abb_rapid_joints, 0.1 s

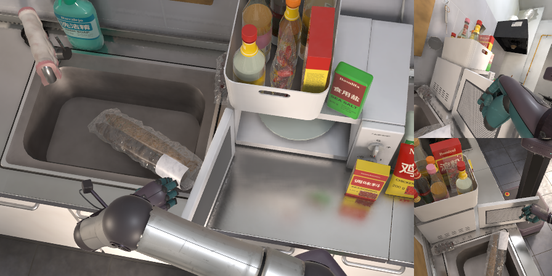R joints -36 76 -3 76 127 -93 -3, 507 62 978, 23 -67 -70, -27 -74 62, 0, tips 21 44 80, 18 47 124, 6 44 74, -10 40 66, -22 39 60. Torso joints 860. Camera -64 231 2476, 37 -19 -91, -56 -83 -6
MoveAbsJ [-36.3,76.1,-2.9,76.3,126.9,-93.1,-2.7], vmax, fine, tool0;
g_MoveTo 0.0;
Set_thumb [20.8,44.0,80.2];
Set_index [17.7,47.5,124.5];
Set_middle [6.0,43.6,74.4];
Set_ring [-9.8,40.3,66.2];
Set_little [-22.0,38.9,60.0];
Set_torso [860.3];

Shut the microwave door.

MoveAbsJ [-36.2,76.3,-2.8,76.3,126.7,-92.7,-2.5], vmax, fine, tool0;
Set_thumb [20.7,44.1,80.2];
Set_index [17.0,47.3,124.4];
Set_little [-22.1,38.8,60.6];
